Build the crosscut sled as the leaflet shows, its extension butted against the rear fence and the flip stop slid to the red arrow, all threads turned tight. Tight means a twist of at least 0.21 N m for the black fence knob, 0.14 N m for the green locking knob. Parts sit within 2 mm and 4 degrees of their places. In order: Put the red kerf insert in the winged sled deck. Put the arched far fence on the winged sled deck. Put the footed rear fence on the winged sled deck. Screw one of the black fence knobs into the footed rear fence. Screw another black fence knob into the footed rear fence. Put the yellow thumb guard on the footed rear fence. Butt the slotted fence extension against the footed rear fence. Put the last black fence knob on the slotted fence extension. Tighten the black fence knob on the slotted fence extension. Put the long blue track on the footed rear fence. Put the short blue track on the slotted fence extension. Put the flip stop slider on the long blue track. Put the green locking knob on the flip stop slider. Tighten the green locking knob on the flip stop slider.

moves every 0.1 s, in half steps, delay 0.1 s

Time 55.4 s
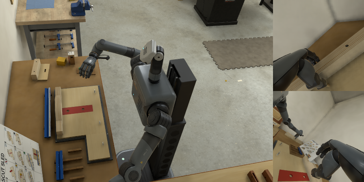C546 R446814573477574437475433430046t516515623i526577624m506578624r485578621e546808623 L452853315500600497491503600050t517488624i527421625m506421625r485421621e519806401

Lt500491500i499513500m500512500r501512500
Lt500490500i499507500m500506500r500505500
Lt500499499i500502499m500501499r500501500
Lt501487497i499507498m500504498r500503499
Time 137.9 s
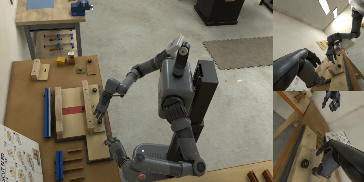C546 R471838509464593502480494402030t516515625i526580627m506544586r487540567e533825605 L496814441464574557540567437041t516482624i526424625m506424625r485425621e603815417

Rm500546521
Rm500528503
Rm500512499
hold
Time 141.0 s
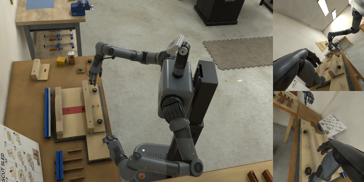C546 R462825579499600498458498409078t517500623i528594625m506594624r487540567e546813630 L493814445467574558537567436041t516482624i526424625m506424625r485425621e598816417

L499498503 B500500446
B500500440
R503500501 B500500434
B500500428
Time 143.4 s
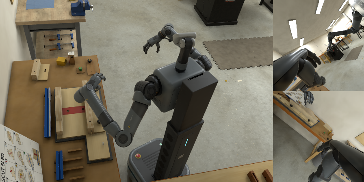C546 R557825664497600500402497479078t517500623i528594625m506594624r487540567e648813628 L469813559527574562470567432041t516482624i526424625m506424625r485425621e509816459

B551500500
B557500500
L498500501 B562500500
B565500500
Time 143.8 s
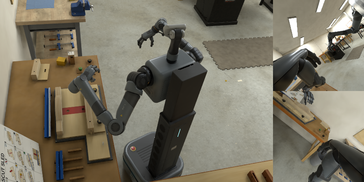C546 R546825683498600499402498479078t517500623i528594625m506594624r487540567e637813647 L457814579527574561470567432041t516482624i526424625m506424625r485425621e497816477

B565500500
B563500500
B558500500
B552500500
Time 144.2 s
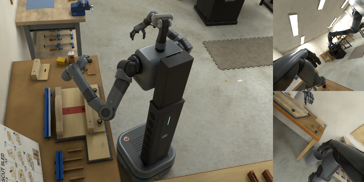C546 R530826708498600499402498479078t517500623i528594625m506594624r487540567e622813671 L442814604527574561471567432041t516482624i526424625m506424625r485425621e482816502

B544500500
B535500500
B524500500
B513500500
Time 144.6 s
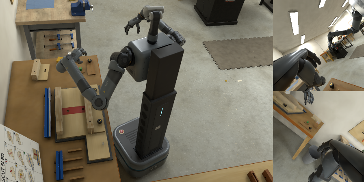C546 R521826724498600499402498479078t517500623i528594625m506594624r487540567e612813688 L432814619527574561471567432041t516482624i526424625m506424625r485425621e472816519

B504500502
B500500508
B499500516
B499500525
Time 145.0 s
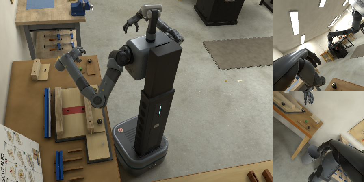C546 R518826727498600499402497478078t517500623i528594625m506594624r487540567e609813692 L430814622526574561471567432041t516482624i526424625m506424625r485425621e470816521

B500500533
R497500499 L499500498 B500500540
B500500547
B500500553
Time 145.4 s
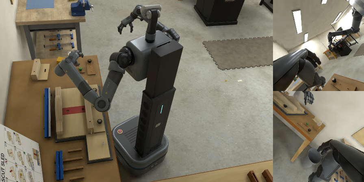C546 R504826724498600499405498469078t517500623i528594625m506594624r487540567e599813696 L427814611520574564478567429041t516482624i526424625m506424625r485425621e478816514

L501500497 B500500559
B500500565
R499500498 B500500570
B500500574
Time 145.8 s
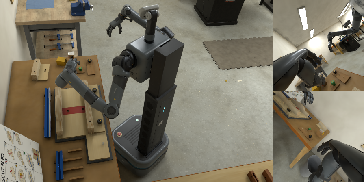C546 R485826715498600498411498455078t517500623i528594625m506594624r487540567e579813703 L425814591511574566489567426041t516482624i526424625m506424625r485425621e492816502

R499498498 B500500577
B500500580
B500500581
R500500500 B500500582
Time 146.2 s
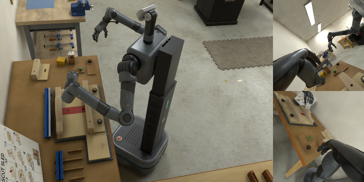C546 R454825693499600498425498434078t517500623i528594625m506594624r487540567e552813706 L429814558493574567508567426041t516482624i526424625m506424625r485425621e514816490

B500500582
B500500582
B500500580
B500500577
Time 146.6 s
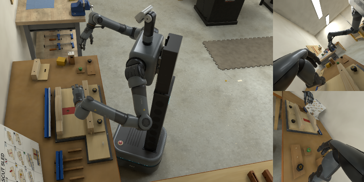C546 R434826669499600498442498419078t517500623i528594625m506594624r487540567e523813703 L439814532479574563524567430041t516482624i526424625m506424625r485425621e540816484

B500500573
B500500570
B500500564
B500500558
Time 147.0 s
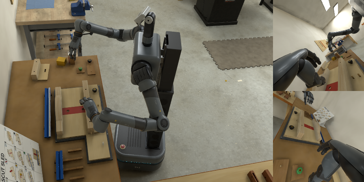C546 R417826636500600498464498407078t517500623i528594625m506594624r487540567e498813693 L457814505463574556541567438041t516482624i526424625m506424625r485425621e564816484

R501500502 B500500553
B500500547
R501500502 B500500539
L498500501 B500500530
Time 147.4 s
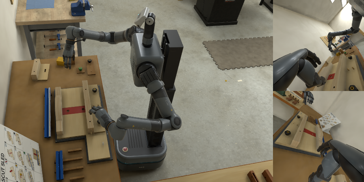C546 R412826614500600498480498402078t517500623i528594625m506594624r487540567e481813683 L472814491455574549551567446041t516482624i526424625m506424625r485425621e582816488

B500500523
R499500503 B500500515
R500500504 L499500503 B500500507
hold
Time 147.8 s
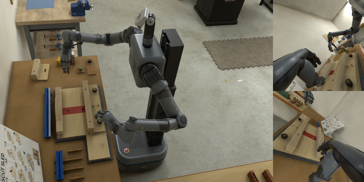C546 R410826603500600498488498401078t517500623i528594625m506594624r487540567e475813677 L480814485451574545555567450041t516482624i526424625m506424625r485425621e589816490

hold
hold
hold
R490502516
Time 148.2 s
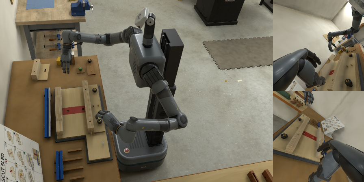C546 R410826603500600498488498401078t517500623i528594625m506594624r487540567e475813677 L480814485451574545555567450041t516482624i526424625m506424625r485425621e589816490

R480502536
R469504559
R457506576
R449508589
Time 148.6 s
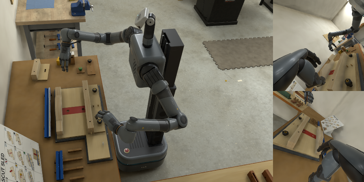C546 R406826611500600498488498401078t517500623i528594625m506594624r487540567e475812680 L480814485451574545555567450041t516482624i526424625m506424625r485425621e589816490

R444510600
R441514604501498502500
R441516604
R445522597
